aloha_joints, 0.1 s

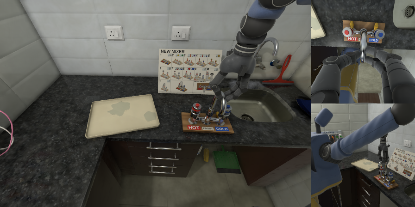R joints 149 55 -133 135 -75 27 -100, 524 -338 262, 1 0 -100, -16 -99 0, 11, tips 0 -18 175, 15 17 177, -15 15 177. Torso joints 660. Base. Head -6 44. Camera 130 -14 621, 72 -7 -69, -10 -99 0
[2.606, 0.957, -2.324, 2.348, -1.312, 0.480, -1.742, 0.07, 0.000, -0.018, 0.175, 0.015, 0.017, 0.177, -0.015, 0.015, 0.177, 0.660, 0.000, 0.000, 0.000, -0.102, 0.766]

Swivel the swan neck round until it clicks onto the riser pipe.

[2.586, 0.961, -2.332, 2.346, -1.298, 0.456, -1.737, 0.00, 0.000, 0.013, 0.158, 0.015, -0.010, 0.165, -0.015, -0.010, 0.165, 0.659, 0.000, 0.000, 0.000, -0.100, 0.766]
